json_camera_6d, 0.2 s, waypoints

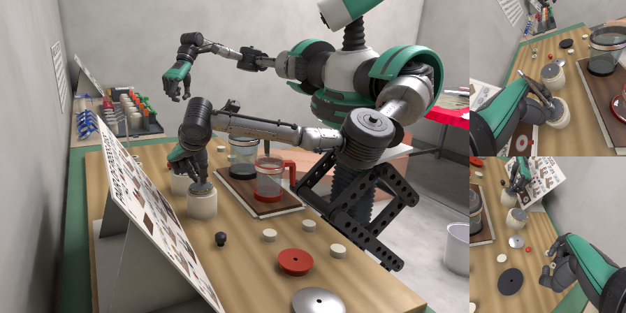R -181 -183 1143, 0 93 36, -45 32 -83, 11, tips 17 28 106, 17 66 108, 7 43 74, -10 40 66, -22 39 60. L -84 51 831, 22 83 52, 64 28 -72, 7, tips 14 -36 124, 23 -58 125, 7 -59 125, -10 -43 56, -22 -42 51. Base. Camera 466, 1 -93 -36
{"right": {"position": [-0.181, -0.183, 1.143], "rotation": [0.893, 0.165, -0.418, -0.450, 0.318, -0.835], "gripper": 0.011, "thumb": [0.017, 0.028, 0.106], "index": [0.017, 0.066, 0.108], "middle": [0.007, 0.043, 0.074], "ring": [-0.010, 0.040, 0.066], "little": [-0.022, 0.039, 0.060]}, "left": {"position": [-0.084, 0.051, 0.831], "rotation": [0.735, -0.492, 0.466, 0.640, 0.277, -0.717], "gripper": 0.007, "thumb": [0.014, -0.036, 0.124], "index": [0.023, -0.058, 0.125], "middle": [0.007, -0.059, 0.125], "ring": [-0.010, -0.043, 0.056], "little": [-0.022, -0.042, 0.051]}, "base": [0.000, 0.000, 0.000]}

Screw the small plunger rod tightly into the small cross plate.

{"right": {"position": [-0.181, -0.183, 1.143], "rotation": [0.893, 0.166, -0.418, -0.450, 0.318, -0.835], "gripper": 0.011, "thumb": [0.017, 0.028, 0.106], "index": [0.017, 0.067, 0.107], "middle": [0.007, 0.043, 0.074], "ring": [-0.010, 0.040, 0.066], "little": [-0.021, 0.039, 0.060]}, "left": {"position": [-0.082, 0.049, 0.831], "rotation": [0.421, -0.592, 0.687, 0.899, 0.169, -0.405], "gripper": 0.000, "thumb": [0.016, -0.052, 0.118], "index": [0.021, -0.050, 0.121], "middle": [0.006, -0.050, 0.120], "ring": [-0.010, -0.043, 0.056], "little": [-0.021, -0.041, 0.051]}, "base": [0.000, 0.000, 0.000]}
